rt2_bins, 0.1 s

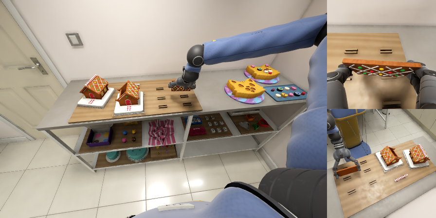R 794 -336 113, 67 -14 -73, -22 -98 -1, 135, tips 0 -80 177, 15 78 179, -15 77 178. Base. Camera 133 -29 615, 68 -18 -71, -26 -97 0

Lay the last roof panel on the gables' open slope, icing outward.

0 129 140 135 130 134 117 54 128 128 128 128 128 128 128 128 128 128 128 128
